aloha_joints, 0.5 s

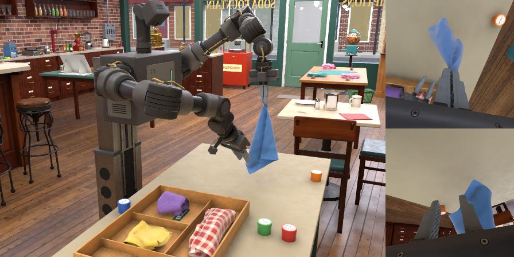R joints 89 31 -102 111 -41 -11 97, 524 -44 163, 22 56 -80, -92 38 1, 31. L joints 128 14 -115 95 -69 31 86, 544 118 360, 8 -4 -100, 99 9 8, 2. Torso joints 767. Base. Camera 1000 -1350 657, -45 85 -26, 88 47 0
[2.232, 0.246, -2.008, 1.658, -1.197, 0.542, 1.493, 0.01, 1.557, 0.535, -1.788, 1.943, -0.720, -0.195, 1.699, 0.28, 0.767, 0.000, 0.000, 0.000]

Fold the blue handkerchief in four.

[2.233, 0.246, -2.009, 1.657, -1.197, 0.543, 1.492, 0.00, 1.474, 0.572, -1.762, 1.971, -0.584, -0.237, 1.569, 0.28, 0.767, 0.000, 0.000, 0.000]
